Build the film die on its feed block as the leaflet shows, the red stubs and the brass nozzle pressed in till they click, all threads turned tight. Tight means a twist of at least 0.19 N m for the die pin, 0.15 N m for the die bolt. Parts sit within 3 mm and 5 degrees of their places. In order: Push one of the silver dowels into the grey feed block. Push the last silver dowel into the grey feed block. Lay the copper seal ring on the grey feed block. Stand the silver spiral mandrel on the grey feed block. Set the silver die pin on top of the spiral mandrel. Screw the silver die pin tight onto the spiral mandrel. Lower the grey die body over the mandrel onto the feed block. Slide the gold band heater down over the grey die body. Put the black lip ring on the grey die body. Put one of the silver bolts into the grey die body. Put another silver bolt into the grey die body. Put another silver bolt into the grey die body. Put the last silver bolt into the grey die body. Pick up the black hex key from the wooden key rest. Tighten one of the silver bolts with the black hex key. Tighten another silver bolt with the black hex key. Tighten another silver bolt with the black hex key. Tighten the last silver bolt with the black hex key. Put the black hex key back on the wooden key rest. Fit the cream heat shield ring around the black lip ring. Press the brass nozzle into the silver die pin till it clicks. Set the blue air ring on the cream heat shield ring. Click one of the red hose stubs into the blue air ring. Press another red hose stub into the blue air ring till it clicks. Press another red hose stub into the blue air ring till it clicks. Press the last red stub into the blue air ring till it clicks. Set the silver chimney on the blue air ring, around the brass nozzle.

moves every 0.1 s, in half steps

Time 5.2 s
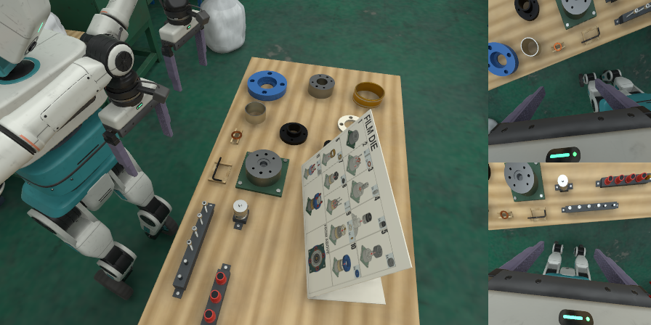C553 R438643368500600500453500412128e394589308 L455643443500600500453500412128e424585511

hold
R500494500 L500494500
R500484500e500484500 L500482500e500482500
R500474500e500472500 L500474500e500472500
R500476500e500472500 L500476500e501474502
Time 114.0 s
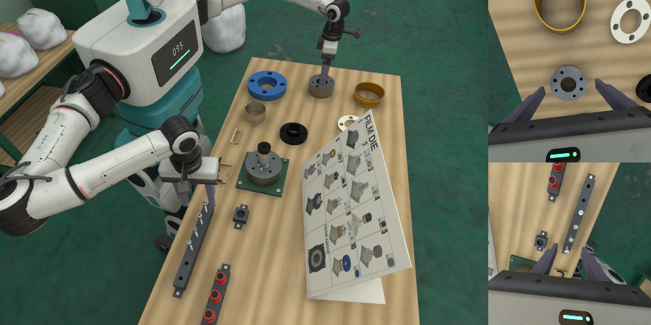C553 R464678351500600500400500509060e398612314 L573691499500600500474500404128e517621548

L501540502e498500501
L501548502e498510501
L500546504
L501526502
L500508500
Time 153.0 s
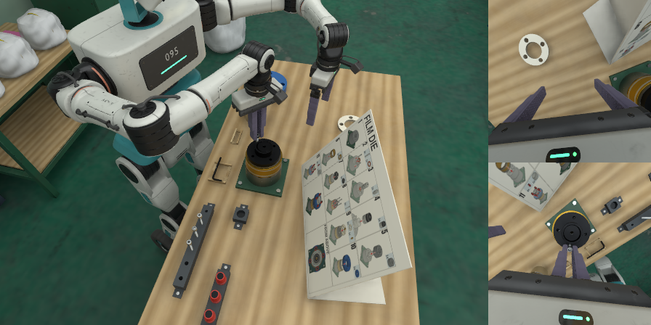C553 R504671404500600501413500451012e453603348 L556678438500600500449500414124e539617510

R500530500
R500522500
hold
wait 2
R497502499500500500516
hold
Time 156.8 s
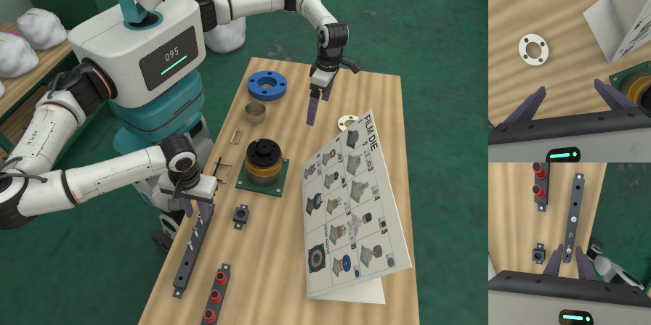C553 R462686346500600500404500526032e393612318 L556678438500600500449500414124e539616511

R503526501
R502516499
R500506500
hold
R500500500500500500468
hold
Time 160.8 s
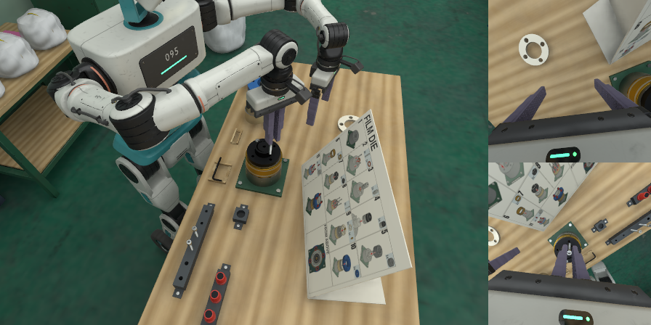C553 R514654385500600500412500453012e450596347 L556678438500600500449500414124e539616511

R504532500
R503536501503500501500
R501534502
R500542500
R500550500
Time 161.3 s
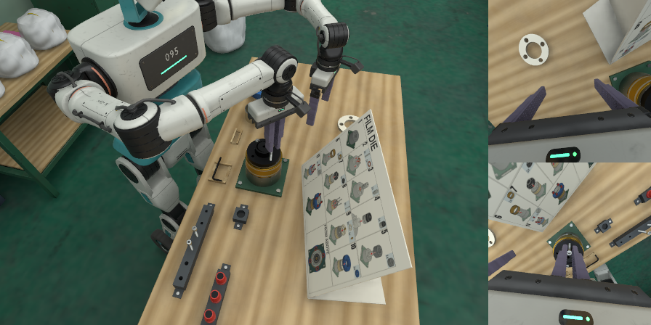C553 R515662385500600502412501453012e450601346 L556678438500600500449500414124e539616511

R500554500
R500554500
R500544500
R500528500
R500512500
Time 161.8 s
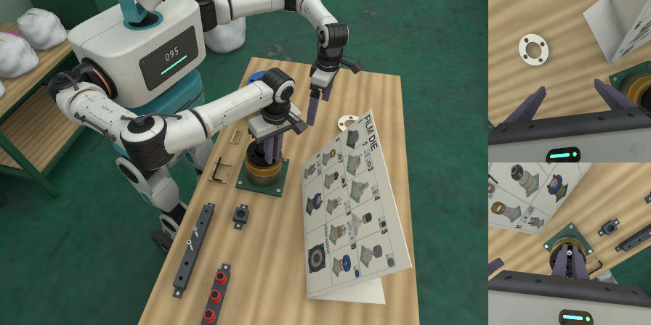C553 R515675385500600502412501453012e450607344 L556678438500600500449500414124e539616511

hold
hold
R499502498500500500516
hold
hold
R500500500
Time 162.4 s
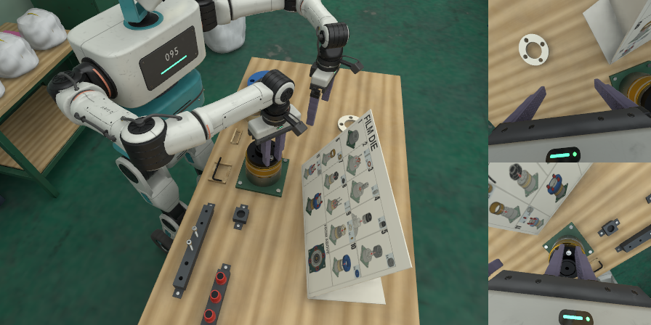C553 R514676385500600502412501453028e450608344 L556678438500600500449500414124e539616511

R501486502
R501464502
R495448496500500500504
R486444488500504500500
R465460469500514500500
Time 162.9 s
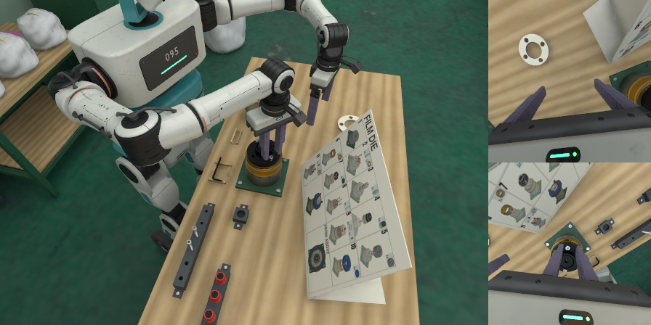C553 R514668385501600502411501454032e449603344 L556678438500600500449500414124e539616511

R440488447500524500500
R423508434500530500500e423494437
R417516428498532501500
R417518428499534503500
R417518428501534502500
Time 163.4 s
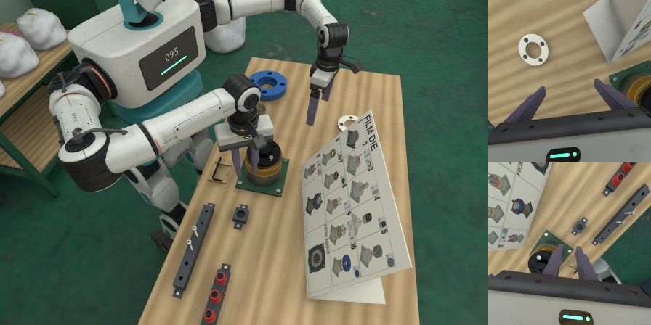C553 R494667367502600501402502480032e428602328 L556678438500600500449500414124e539616511

R417518428501532502500
R416518426499532503500
R417518428499532503500
R417518428499532503500e400512481
R419522432499532503500e405510489
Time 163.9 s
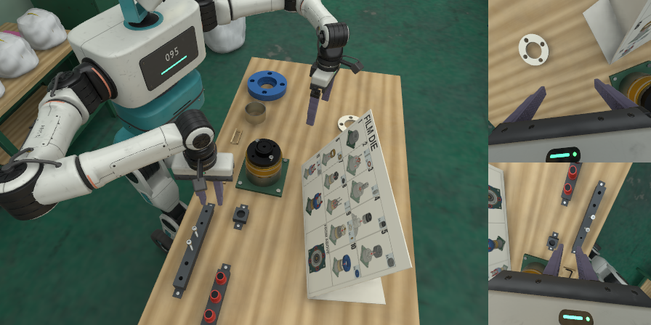C553 R471672347501600501401501511032e400607319 L556677438500600500449500414124e539616511

R427528436498530501500
R446538453498522501500
R472552477
R493546492
R500522500
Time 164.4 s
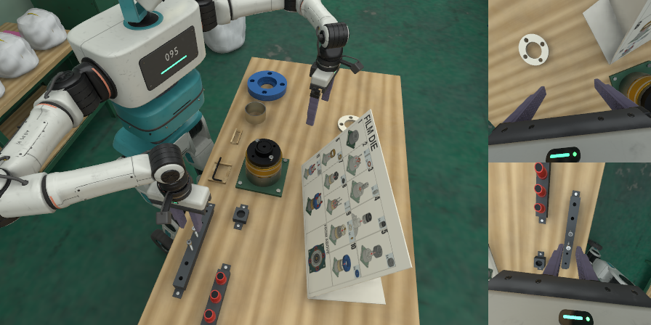C553 R459683337501600500404501526032e386612318 L556678438500600500449500414124e539616511

hold
hold
R500500500
hold
hold
R502512499
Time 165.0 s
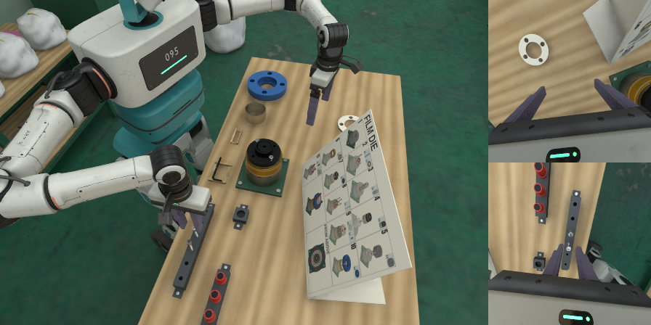C553 R459684337501600500404501526032e386612318 L556678438500600500449500414124e539616511

R502524499
R502528499
R503526498
R502516499
hold
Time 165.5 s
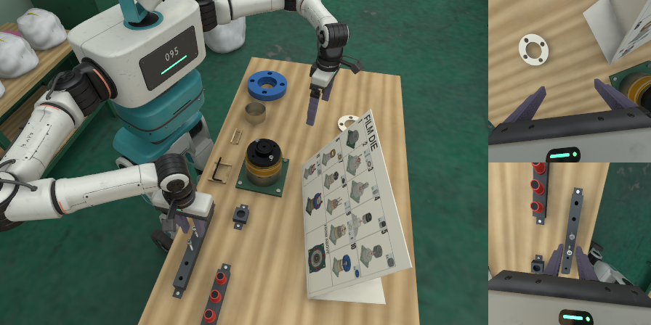C553 R460690337501600500404501526032e387614318 L556678438500600500449500414124e539616511

hold
R500500500500500500468
hold
hold
hold
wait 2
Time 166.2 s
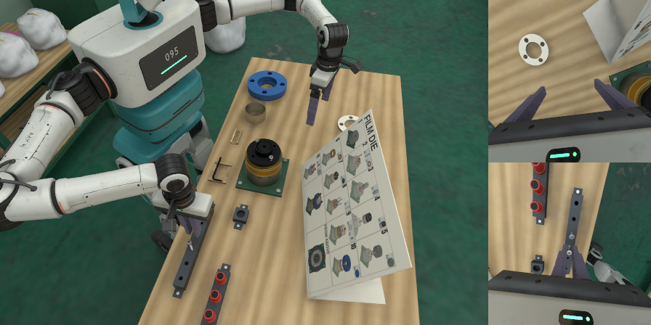C553 R460690337501600500404501526012e387614318 L556678438500600500449500414124e539616511

hold
hold
R500478500
R500456500
R501442502
R505438504500502500500
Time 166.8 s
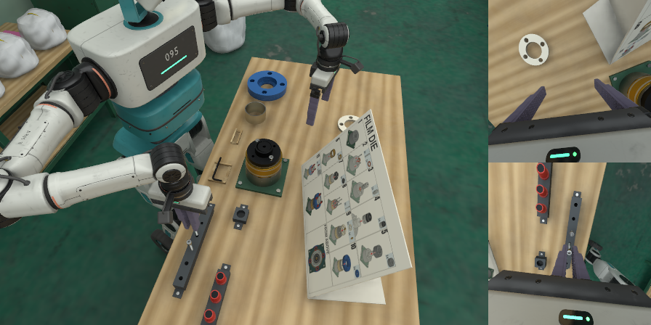C553 R460680337501600500404501526012e387612318 L556678438500600500449500414124e539616511

R513440518501508502500
R524444532501514502500e536470502
R541450553500524500500e554460505
R553456569500530500500e572464508
R557458576500534500500e583468513
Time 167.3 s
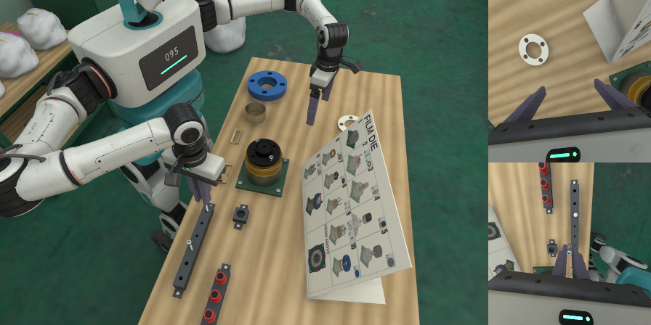C553 R470666350500600500411500545012e399604319 L556678438500600500449500414124e539616511

R557458576500534500500e582464521
R557460576501534497500
R558460577501534497500
R558460577502534499500
R557460576500534500500
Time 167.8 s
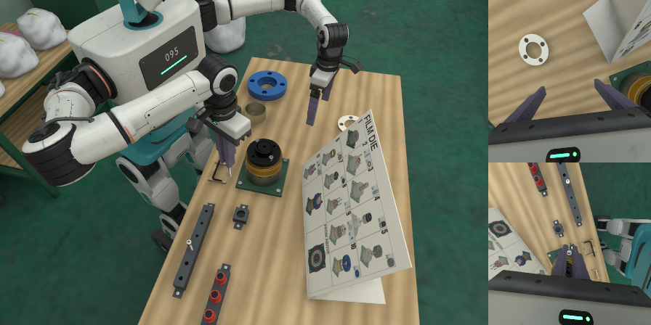C553 R485655371500600500430500571012e422594327 L556678438500600500449500414124e539616511

R559458575499534498500
R556460574501532497500e564462557
R551472570502530499500e556468555
R545490559500526500500
R528514535499516498500
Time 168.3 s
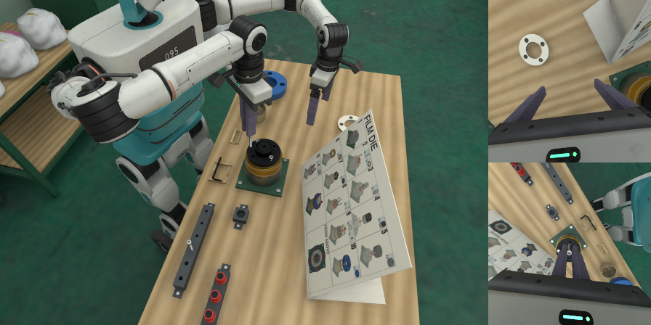C553 R499648389500600499452501588012e439586342 L557677438500600500449500414124e539616511

R510532513
R500530500
R499518498
R500508500
hold
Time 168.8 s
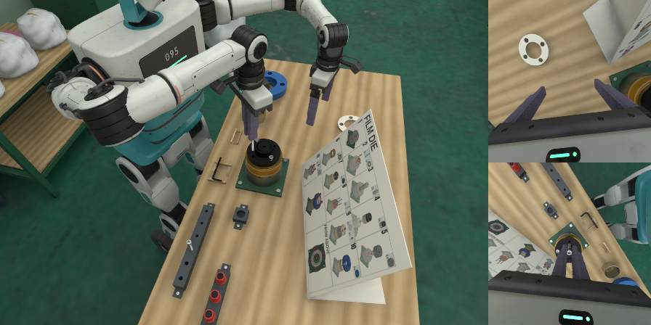C553 R499653390501600499453501588012e441588342 L556678438500600500449500414124e539616511

hold
hold
hold
R502516499503500501500
R502532499
R501536497
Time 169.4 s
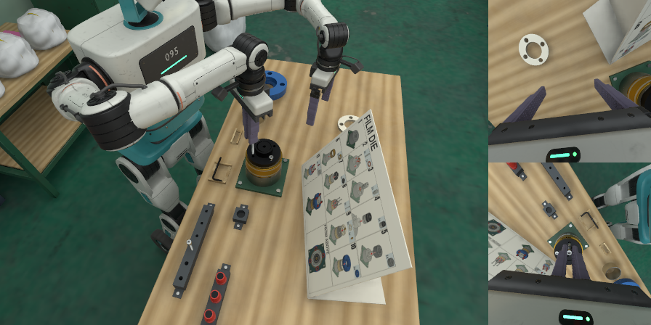C553 R500658389500600500453500588012e441590342 L556678438500600500449500414124e539616511

R500534500
R500542500
R500550500
R500554500
R500554500
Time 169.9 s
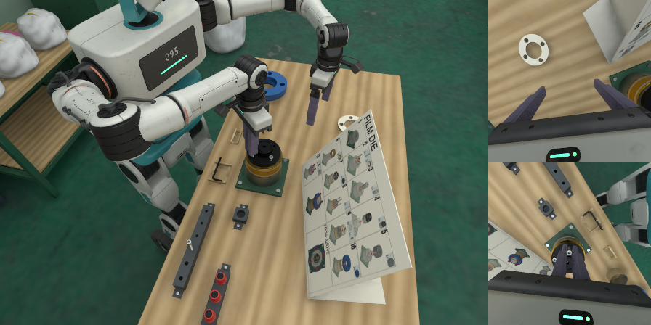C553 R500671389500600500453500588012e443596340 L556678438500600500449500414124e539616511

R500542500
R500526500
R500512500
hold
R500502500
hold
R500502500500500500516
hold
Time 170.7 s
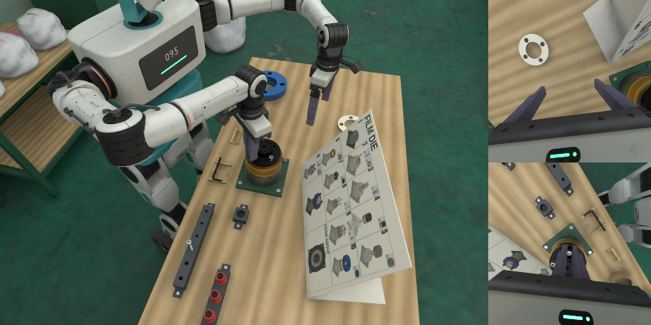C553 R500676389500600500453500588012e444599340 L556678438500600500449500414124e539616511

hold
hold
hold
hold
R500496500
R500476500
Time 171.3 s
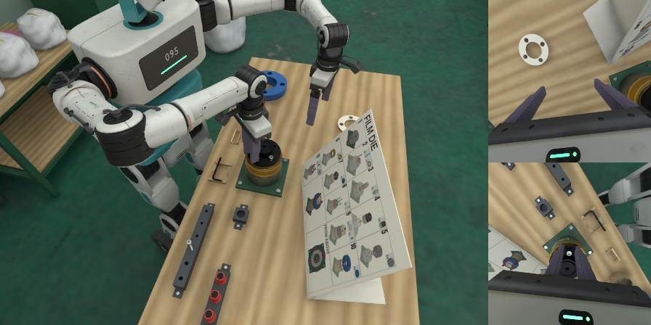C553 R500676389500600500453500588028e444599340 L556678438500600500449500414124e539616511

R499454498500500500504
R494444490500504500500
R483450475500508500500
R464474447500518500500e448480468
R447500422500528500500
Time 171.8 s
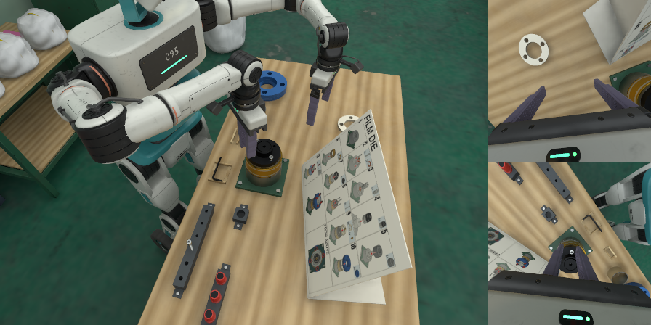C553 R496664383501600500459500591032e436593336 L557678438500600500449500414124e539616511

R437514410500534500500
R437518407501534502500
R438520409499532503500
R437520410498532501500
R437518410498532501500e408516471
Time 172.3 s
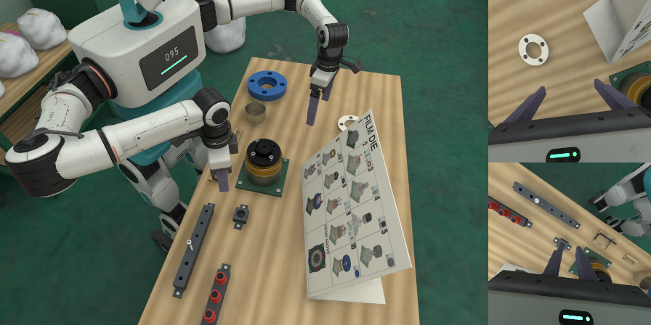C553 R479669359501600500489500599032e412597323 L557678438500600500449500414124e539616511

R438516409498532501500e411516479
R438518409499532503500e414522484
R438520411501532502500e415524490
R441524417500532500500
R449530426498528501500
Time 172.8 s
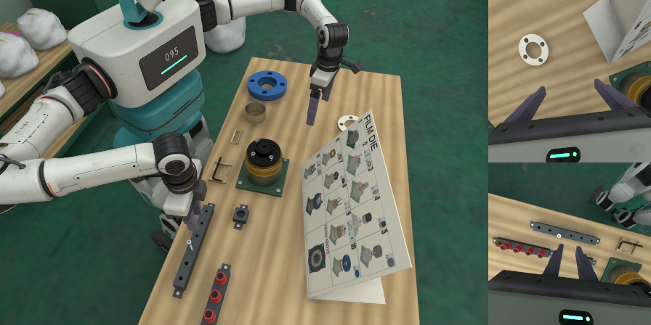C553 R463674337501600501516499599032e388604319 L556678438500600500449500414124e539616511

R470544453498516501500
R490554483
R499536498498500501500
R500512500
hold
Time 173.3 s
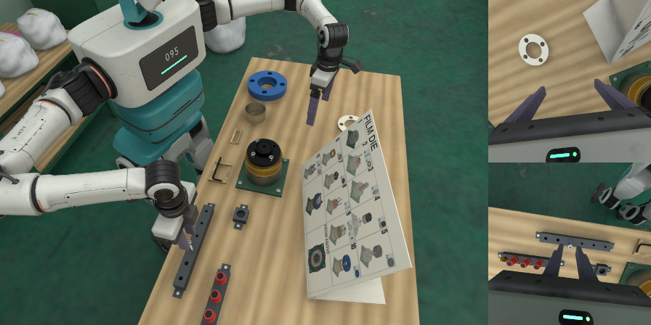C553 R458684328500600500526500596032e384608319 L556678438500600500449500414124e539616511

hold
hold
R501512502
R503524501
R503528501
R503524501
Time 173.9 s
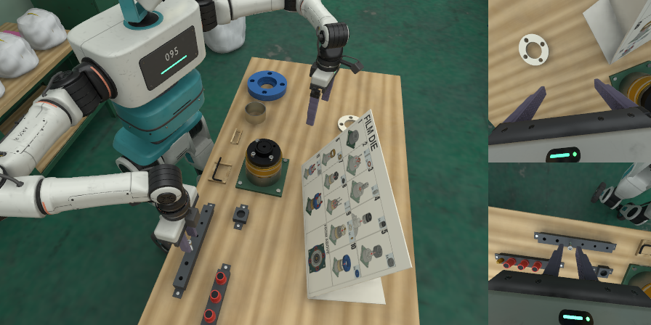C553 R458688328500600500526500596032e384609318 L556678438500600500449500414124e539616511

R503516501
R500506500
hold
R500500500500500500468
hold
R500500500
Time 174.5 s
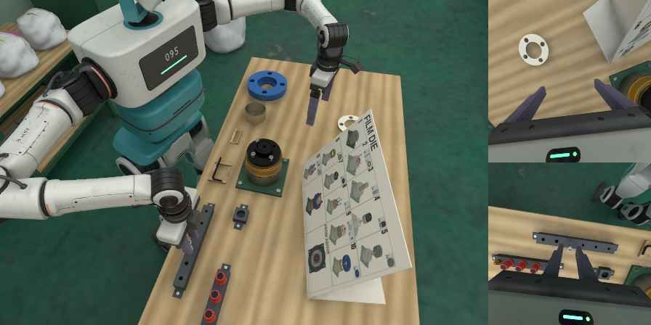C553 R458690328500600500526500596032e385610318 L556678438500600500449500414124e539616511

hold
hold
hold
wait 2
R500476500
R500454500
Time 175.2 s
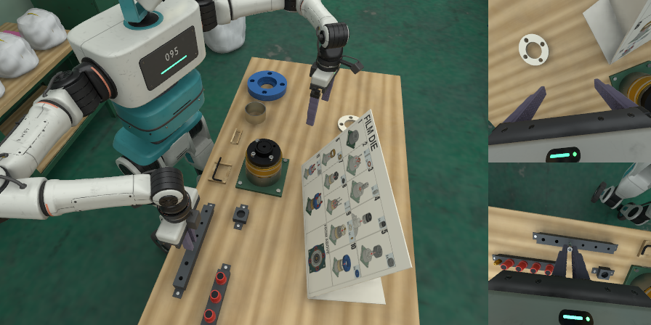C553 R458688328500600500526500596011e385609318 L556678437500600500449500414124e539616511

R501442502e498476504
R504440507
R517440520500494500500
R532446537500486500500
R548456557501480502500
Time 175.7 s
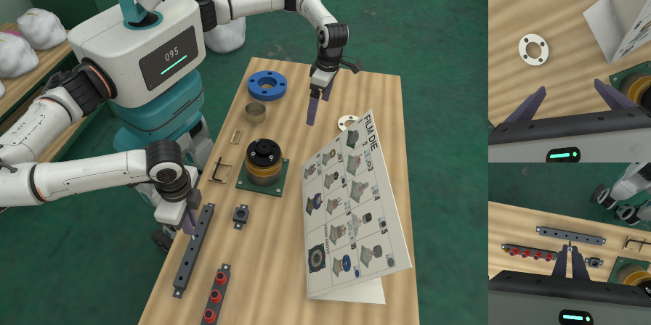C553 R462672333501600499522500598011e388603319 L556677438500600500449500414124e539616511

R561466571501478502500
R564470576500476500500e583466513
R565470578499474498500
R563470579501474497500
R562470577502476499500
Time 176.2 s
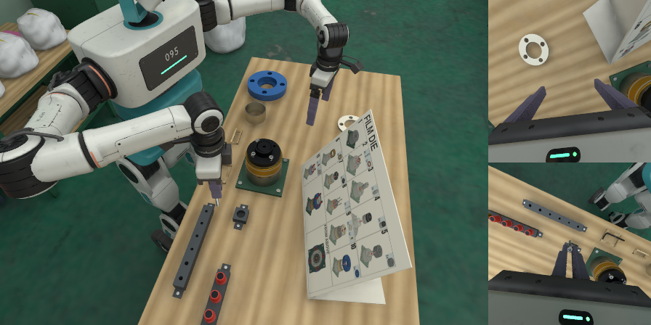C553 R479663353500600499499501600011e410595323 L556677438500600500449500414124e539616511

R564470576500476500500
R565470578500474500500
R565470578502474499500e577478547
R564470576502476499500e573478552
R564470576501476497500
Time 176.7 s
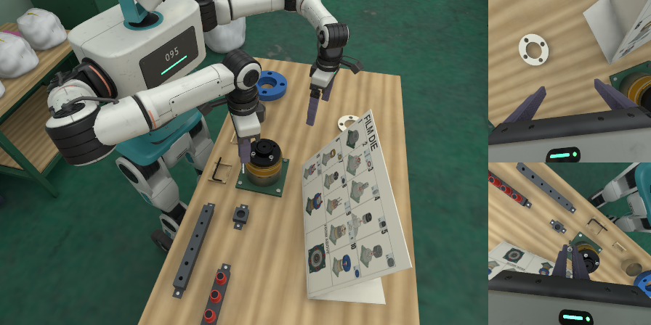C553 R495656372500600500477500597011e433589335 L556678438500600500449500414124e539616511

R564470576499476498500
R564470576499476498500
R562472577501474497500
R560480573502476499500
R552494564500480500500
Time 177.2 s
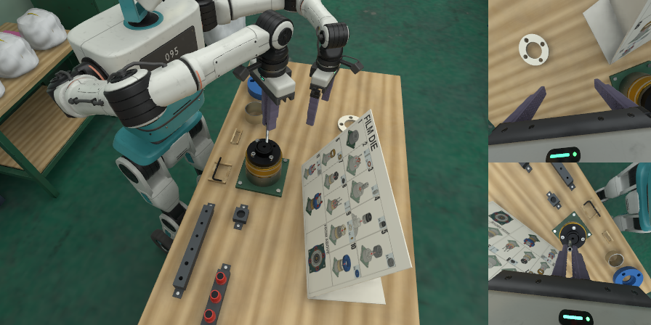C553 R513648395500600500454500589011e451587354 L556677438500600500449500414124e539616511

R533518539499488498500
R513534513
R502532499
R500518496502500499500
R500508500
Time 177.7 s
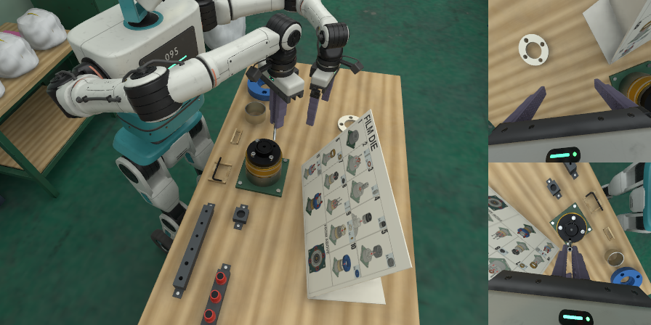C553 R518653400501600500449501586011e455591358 L556678437500600500449500414124e539616511

hold
hold
hold
hold
R500516500
R502532499
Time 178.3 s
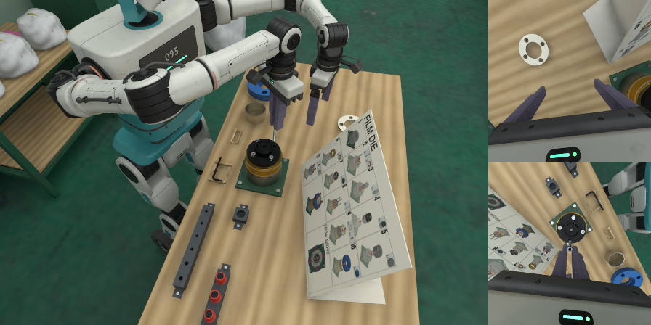C553 R518656400501600500449501586011e455591358 L556677438500600500449500414124e539616511

R502536499
R502532499
R500540500
R500550500
R500556500
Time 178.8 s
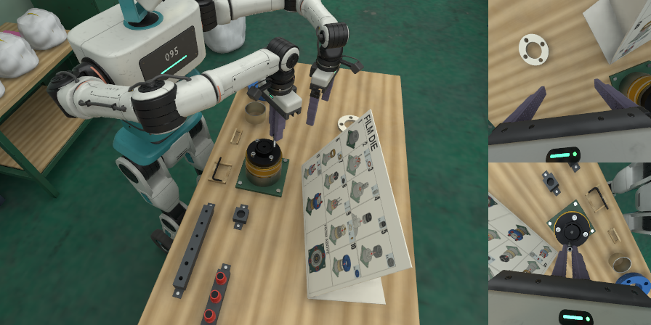C553 R518668400501600500449501586011e456597356 L556678438500600500449500414124e539616511

R500554500
R500542500
R500526500
R498512501
R498504501
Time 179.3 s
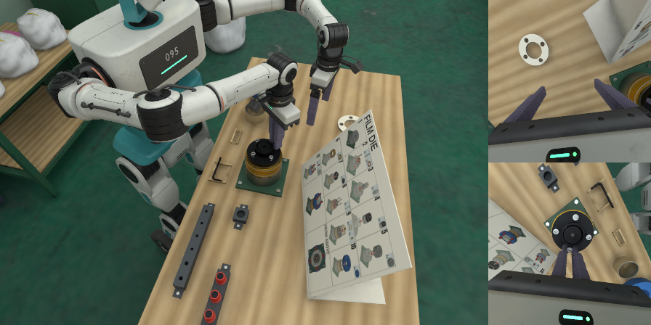C553 R518676400501600500449501586012e457601356 L557678438500600500449500414124e539616511

hold
hold
R498502501500500500516
hold
hold
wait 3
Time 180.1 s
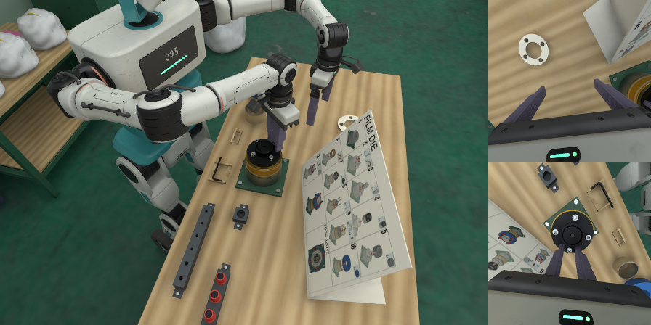C553 R518676400501600500449501586028e457601356 L556678438500600500449500414124e539616511

R500486500
R500464500e496476505
R500446500
R500438500
R479454501500492500503
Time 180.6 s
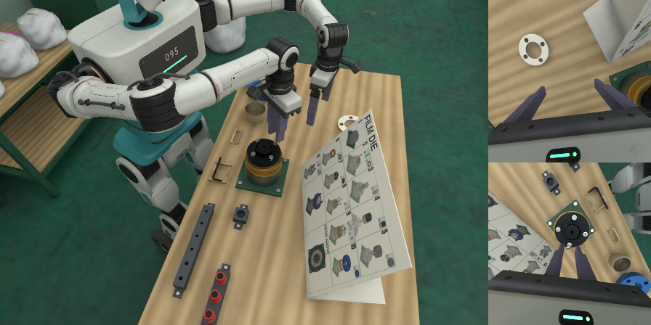C553 R518666400501600500449501586028e456596357 L556678438500600500449500414124e539616511

R445484502500478500500
R418506503500470500500
R409512503500466500500
R409520503501464502500
R412530504499464503500
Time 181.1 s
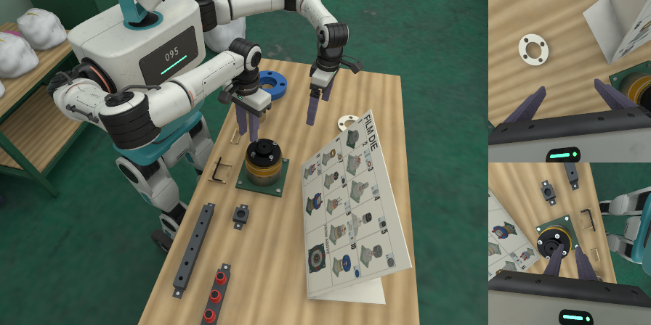C553 R496667401502600500425501567031e446594345 L556677438500600500449500414124e539616511

R418542503499464503500
R427552502499464503500
R432562503501464502500
R437570503501464502500e488528479
R443574502499468503500
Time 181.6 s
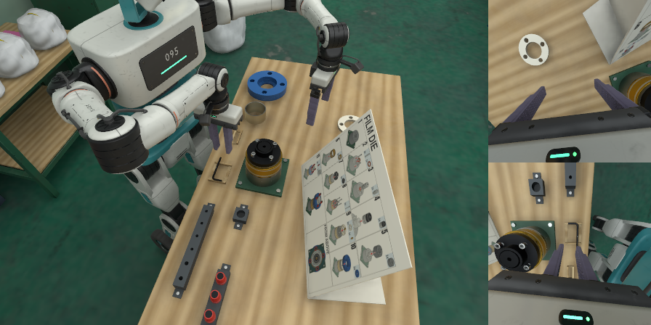C553 R476683401501600500407501538031e441600337 L556677437500600500449500414124e539616511

R453574503499472503500
R466570502501480502500
R484562500
R497544499
R501520502
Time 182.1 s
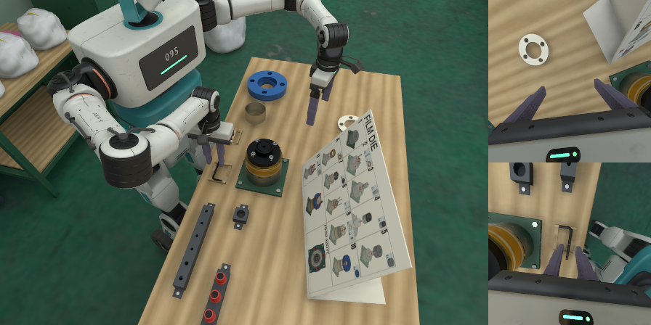C553 R471699402500600500404500527031e442609335 L556678438500600500449500414124e539616511

hold
R500500500
hold
hold
R502510496
R504520491
